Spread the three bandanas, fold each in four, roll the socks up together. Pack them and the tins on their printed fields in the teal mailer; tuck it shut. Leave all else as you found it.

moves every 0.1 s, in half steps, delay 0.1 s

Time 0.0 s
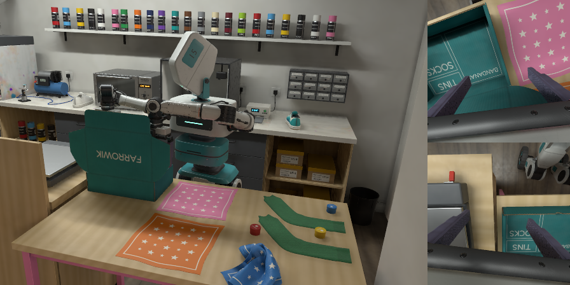C518 R374646675500600500591500459128e363602745 L443647612500600500592500460128e518586604

hold
L509498498
L522498496500498500500
L541494494500496500500
L557492492500496500500
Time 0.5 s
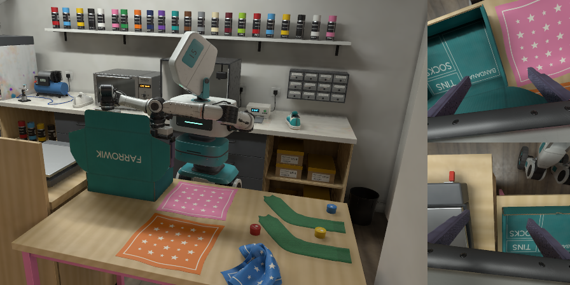C518 R374646675500600500591500459128e363602745 L447647611500600500592500461128e520586603

L570490489500496500500
L577490489500494500500
L583490490500494500500
L587488489502494499500
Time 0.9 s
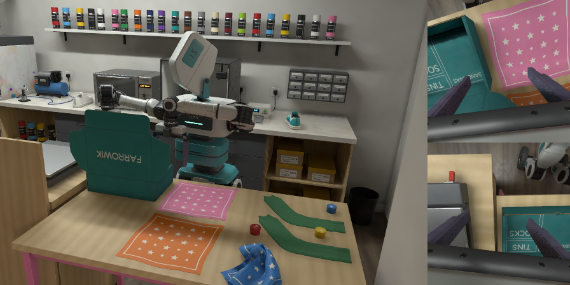C518 R374646675500600500591500459128e363602745 L462645609499600500593501464128e535585600

L589488488502492499500e586496500
L587488486500492497500e585494506
L587488486500494497500
L587488486499494498500
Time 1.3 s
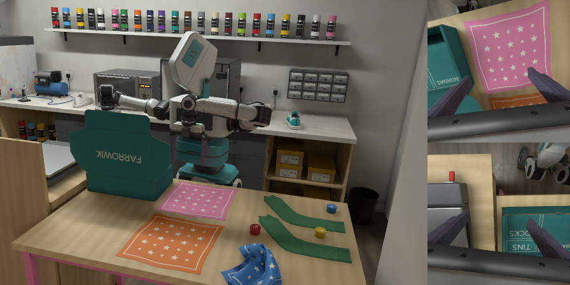C518 R374646675500600500591500459128e363602745 L482642606500600500595500469128e554585599

L584486481499490498500
L580482476499488498500
L575478470496486498500
L575472463493484498500
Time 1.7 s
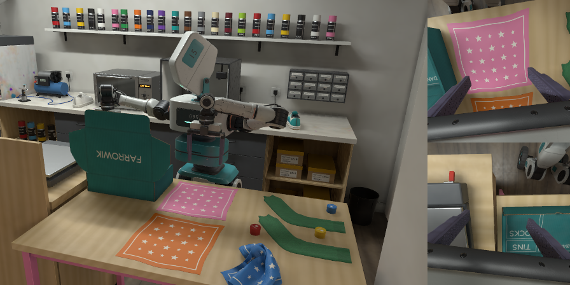C518 R374646675500600500591500459128e363602745 L500639601499600499597500477128e572587602

L573468457492482499500e557498529
L573468454492480499500
L572466453490478497500
L571466451490478497500
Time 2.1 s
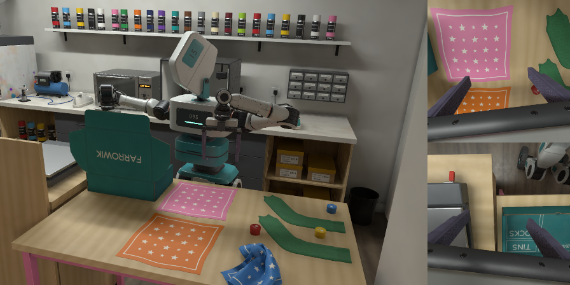C518 R374646675500600500591500459128e363602745 L516632592500600492600499491128e585588609

L570466454492478499500e537504525
L570468454490478500500e537492532
L569468455489480499500e528492527
L569466452489480499500e524494525
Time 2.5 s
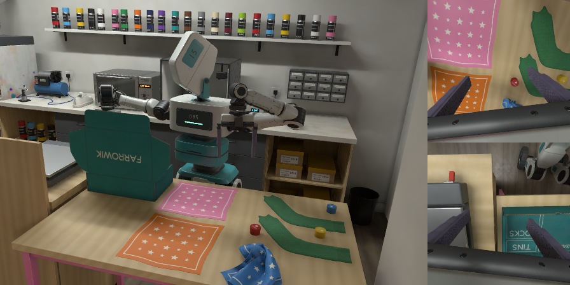C518 R374646675500600500591500459128e363602745 L532624581502599486600499508128e594588615

L570466454490478497500e523494523
L570466454490478497500e519492521
L566468457492480499500e515492519
L561472461492482499500e512494516
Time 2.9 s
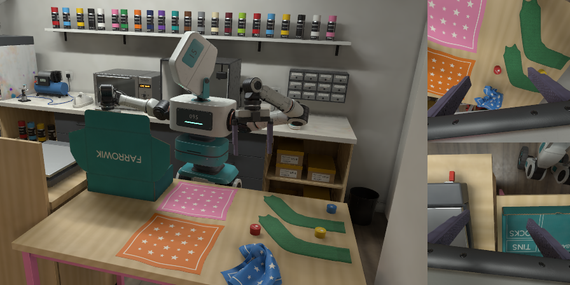C518 R374646675500600500591500459128e363602745 L547617571506598480597499524128e599587620

L548478468492486499500
L533484477494490499500
L517490487
L506496495499498498500
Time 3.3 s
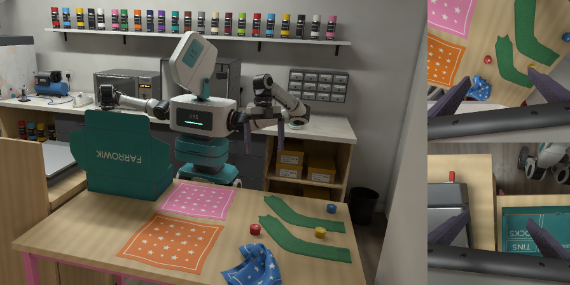C518 R374646675500600500591500459128e363602745 L557613565508597476594501533128e601586622

hold
hold
B499500499
B493500492
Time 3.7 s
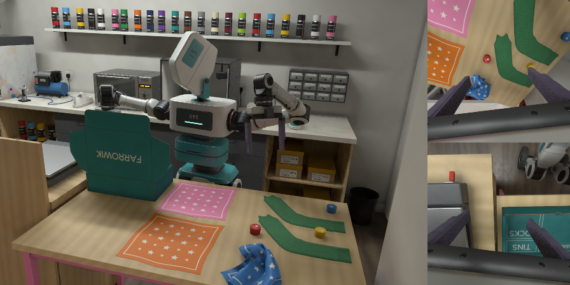C518 R374646675500600500591500459128e363602745 L557612565509597476594500534128e601586622

B483500480
L500498503 B472501467
R499498506 L498498504 B462502455
B453502444
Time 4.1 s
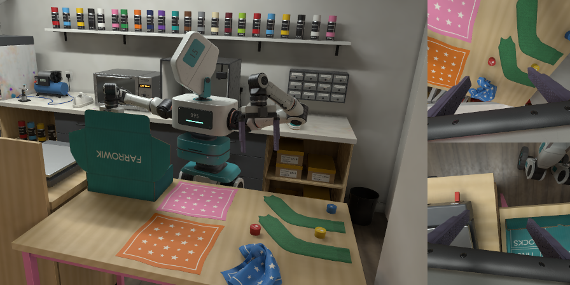C518 R376646692500600500588500452128e369602759 L550612568507597476596500526128e599586622

B446503436
R501500504 L500498503 B441504430
L500498500 B439504427
B439504426
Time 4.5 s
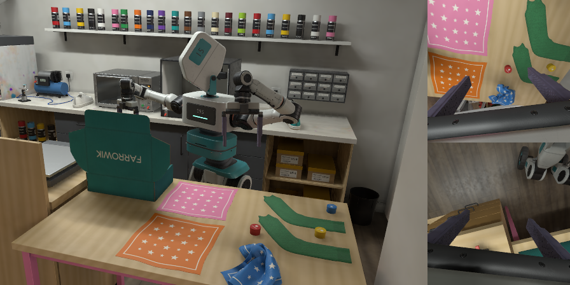C518 R387646738500600500577500436128e392603803 L533612582502597475600500506128e592586624

B440504428
B443504432
B448503439
R500500497 B456503447
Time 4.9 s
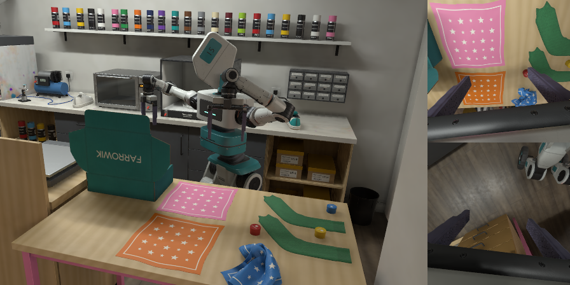C518 R409646784500600499561500421128e429603847 L518612600496597475599500485128e584586629

B465502457
L500502497 B475501469
R498500497 B486500483
L500502497 B496500496
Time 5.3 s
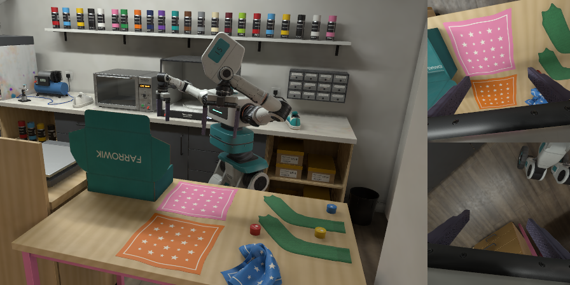C518 R426645806499600499551500414128e457603869 L512612611493597475596500473128e580586632

B501500505
B501500511
R500500500 B500500517
B499500523
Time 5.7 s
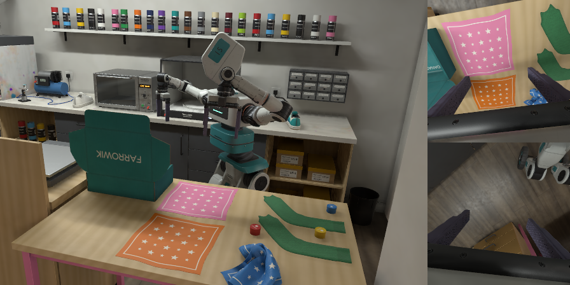C518 R425646804500600500553500415128e457602869 L515612610494597475597500475128e582586632

R500500497 L503500500 B499500529
B499500535
B500500541
L502500499 B500500546
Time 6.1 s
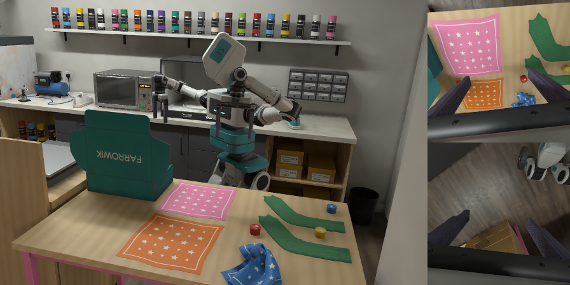C518 R422646792500600500561500421128e448602860 L530612608496597475599500484128e594586636

R499500498 B500500551
B500500556
B500500560
B500500564
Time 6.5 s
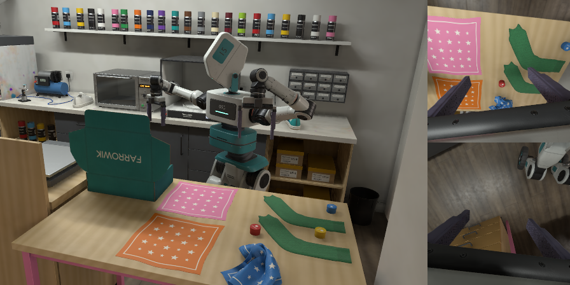C518 R418646771500600500573500431128e434601844 L556612607500597474600500501128e613587645

B500500569
B500500572
L503500500 B500500575
B500500577
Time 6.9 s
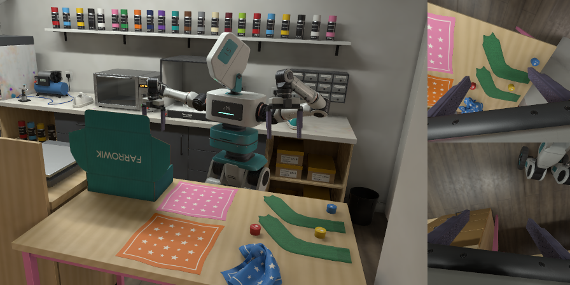C518 R419646744500600500586500449128e419601819 L589612613505597475598500522128e636587662

R502500499 B500500580
B500500581
B500500583
B500500583
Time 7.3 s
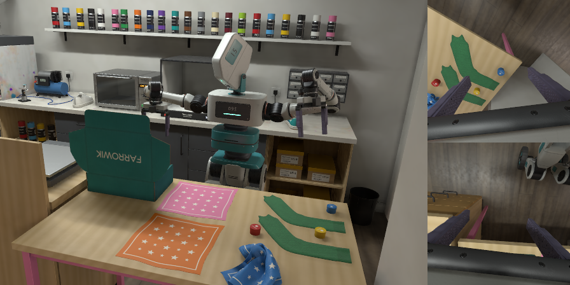C518 R428646713500600500596500471128e409601786 L624612628511597477589500545128e658587687

B500500584
B500500583
B500500583
B500500582
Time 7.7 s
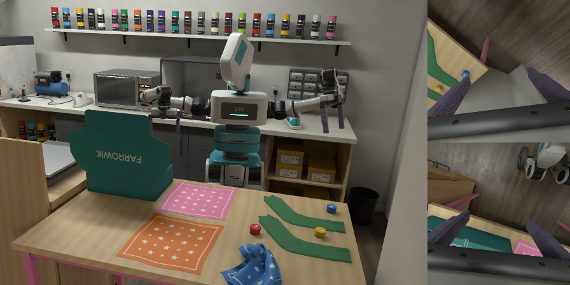C518 R445646685500600500600500497128e407601750 L656612653517597481575500567128e673587719

B500500580
B500500578
B500500575
B500500572
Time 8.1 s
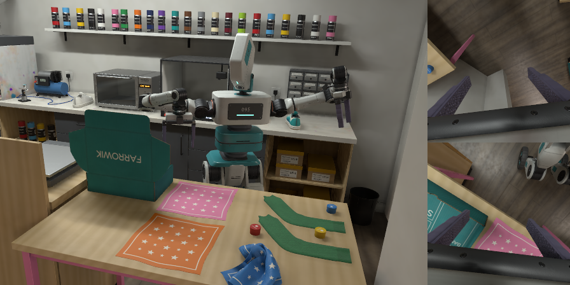C518 R467646662500600500598500521128e415601717 L679612684521597485556500583128e680587751

B500500569
B500500566
L499500498 B500500562
B500500557
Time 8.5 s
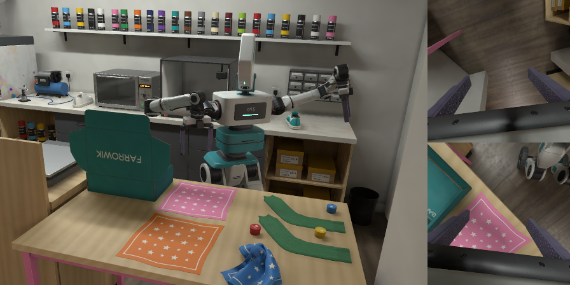C518 R489646648500600500591500541128e427601690 L693612713524597490537500593128e679587781

R499500498 B500500552
B500500547
R498500501 B500500542
B500500537
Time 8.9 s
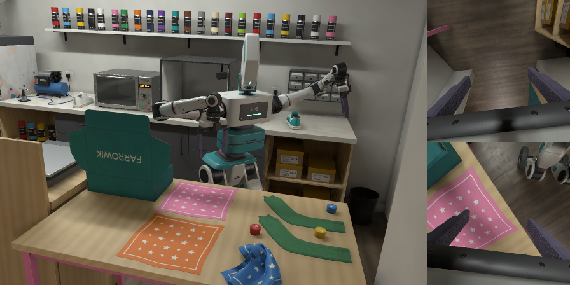C518 R508646641500600500583500555128e441601671 L698612737525597494522500597128e674587802

B500500531
L499500498 B500500524
B500500518
B500500513
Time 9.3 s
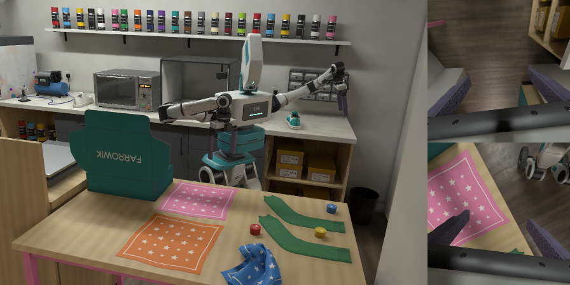C518 R519645638500600500578500562128e450602662 L700612750525597496514500599128e670587814

R497500500 L500500497
B501500499
B506500490
L500500500 B513500480
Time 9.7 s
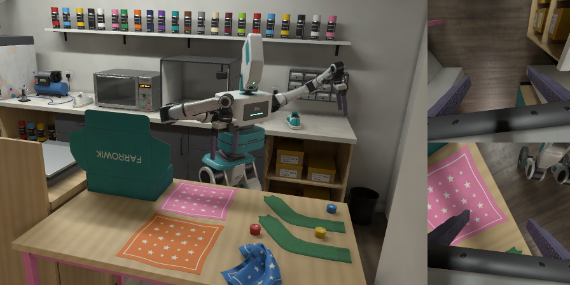C518 R520645637500600500578500563128e452602660 L700612751525597497513500599128e669586817

B520500470
L502502496 B526499461
R499502498 L500500497 B531498453
R497502500 B536498445
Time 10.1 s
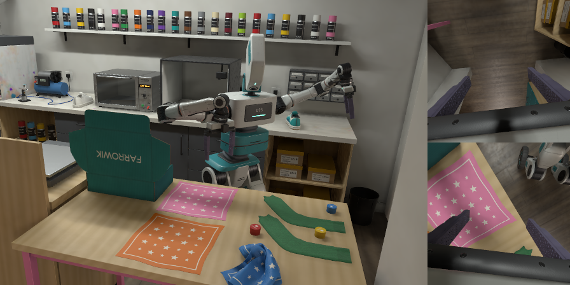C518 R513645633500600500584500555128e449602662 L704612728525597494523500597128e678586799

L498500497 B541498438
B545498433
L500500497 B548497428
B549496424
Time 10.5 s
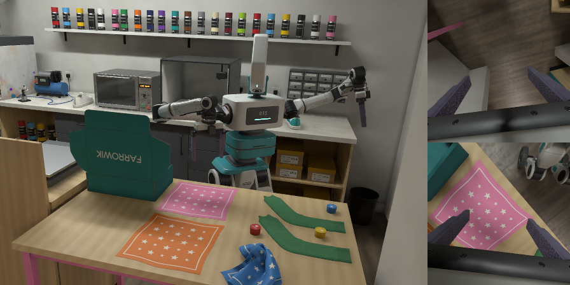C518 R499646626500600500593500538128e441603667 L705612682523597490541500591128e692586759

B551496422
B552496421
B552496421
L499500498 B550496423
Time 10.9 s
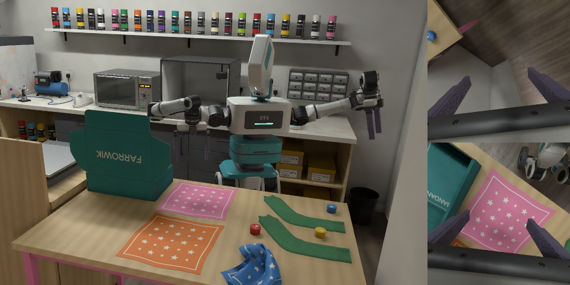C518 R480646622500600500599500514128e434603675 L693612626520597484562500579128e700586705

B548497426
B546497430
B543497435
B539498441
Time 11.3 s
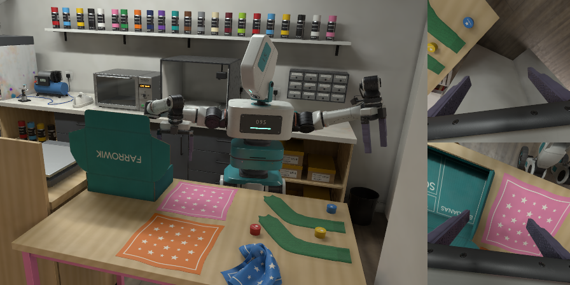C518 R462646623500600500600500492128e429603685 L670613579516597480578500563128e694586653

L500498503 B534499447
B529499455
L502500503 B524499464
R500500500 B517499474
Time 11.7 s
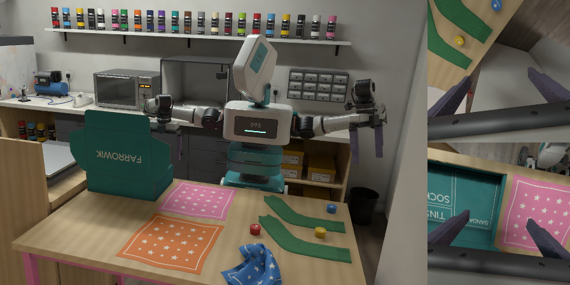C518 R449646625500600500597500476128e426603693 L649612550513597478587500550128e683586617

B511500484
R503498500 L504498505 B504500493
hold
hold
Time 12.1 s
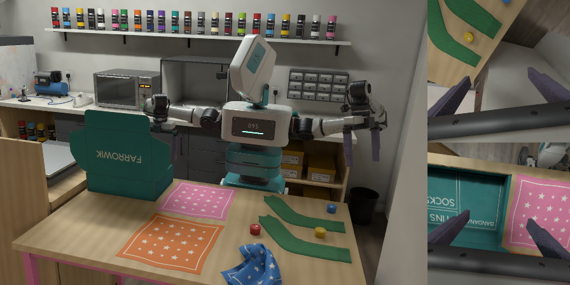C518 R446646626500600500596500472128e426602695 L643612543512597478589500546128e678586605

L500500500
hold
hold
hold
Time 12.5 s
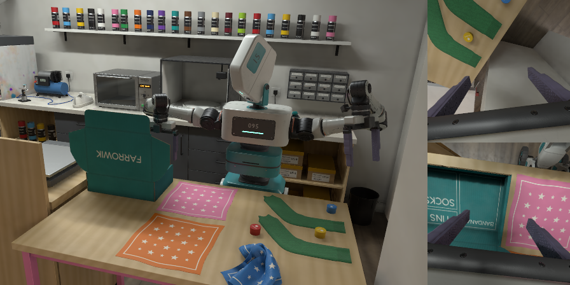C518 R446646626500600500596500472128e426602695 L643612543512597477589500546128e678586606

R512500496 L498506497501496502500
R527500489500498500491 L496512491501494502489
R545500480500496500500e499476473 L491522484504490502500
R559498475500494500483e501466462 L487528480505486504480
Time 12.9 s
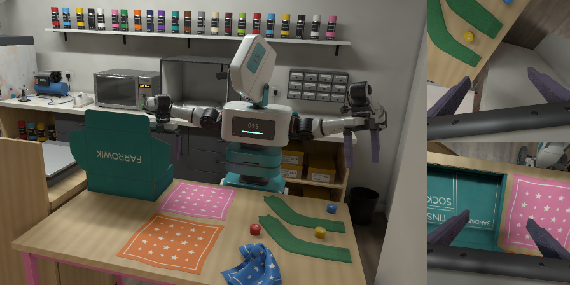C518 R450646625500600500596500473128e426600694 L642614542512597479587500549128e678587605

R571500468500492500500e505454451 L483532475504482505500
R579498465499492498492e510446444 L485536474504480505473
R583500467500492497500e515444441 L484538472506480505500
R583500467499492498492e523442437 L482538473505480506491
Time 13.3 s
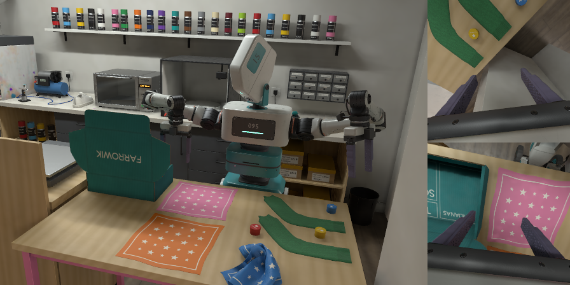C518 R467645618500600500598500479103e427590683 L639622537511598484579501561098e675586601

R583498464499492498500e529444433 L482538473504480505500
R583498464499492498492e534448429 L482538473504480505490
R582498462499492498500e538452428 L481538472505482506500
R580500464499492498492e544458429 L482538473505482506491
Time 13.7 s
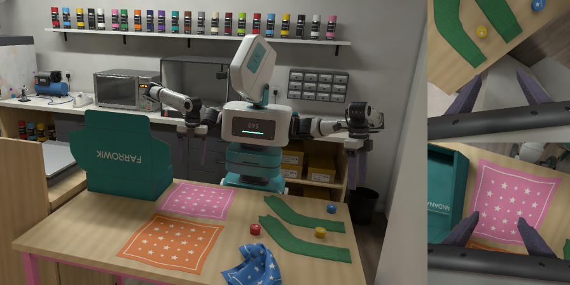C518 R485645610499600500599501485087e433577667 L635630531510599490569501573079e670586596

R582504462499492498500e547466429 L485538474504482505500
R580508459498490497495e548476431 L486538475504482505496
R576514457496488498500e549482432 L485536477502484503500
R573520454494488499496e550488434 L486538478502488503497
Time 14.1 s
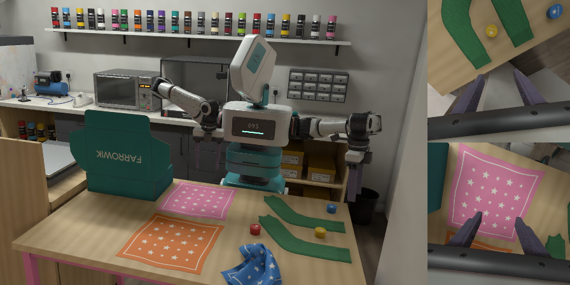C518 R503647602500600500600500492074e444569651 L631639525507600495558500582066e666588592

R572526453493488498500e553494437 L488538481502488503500
R571528451493488498495 L490538480500488503496
R571528451493486498500 L488538481500490503500
R571530451493486498495 L488538481500490503496
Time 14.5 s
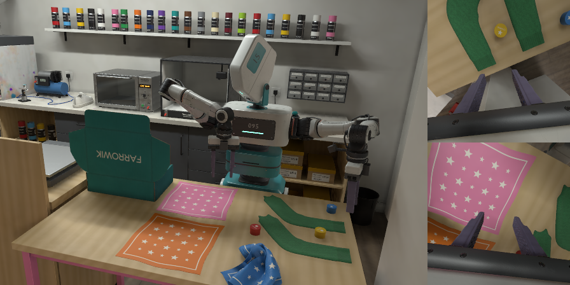C518 R519652591500600496600500502065e456567636 L629647521505600497550500587059e662590588

R571530451493486498500e558510448 L490538480500490503500
R571530451493486498495 L490538480501490502497
R571530451493486498500 L488538481502488503500
R571530451492486499495 L488538481501488504496
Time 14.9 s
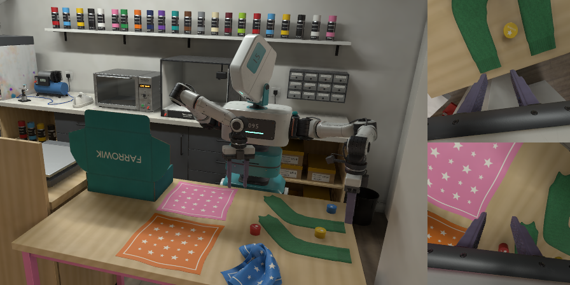C518 R535659581502600492599499513055e469570623 L626656516504600498543500590052e659593585

R571528451493486500500 L488538481500490503500
R571528451494486499495e566524465 L489536483501490502496
R569530452493488498500 L488536481500490503500
R568530453493488498495 L491536482500490503497
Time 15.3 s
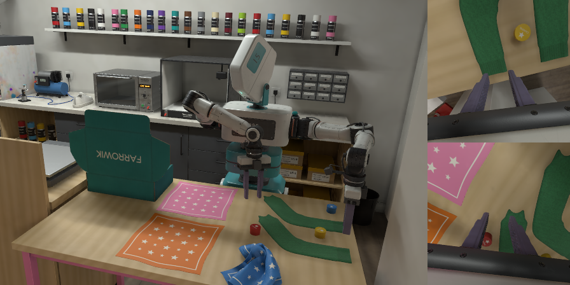C518 R551666570503599488597500523045e484576614 L624664512502600500535500594044e655596581

R564526459493488498500 L492534483501490502500
R555522463493488498500 L491530484501492502500
R541516471494492499500 L491522489500494503500
R527510479497496500500 L495514494498496501500
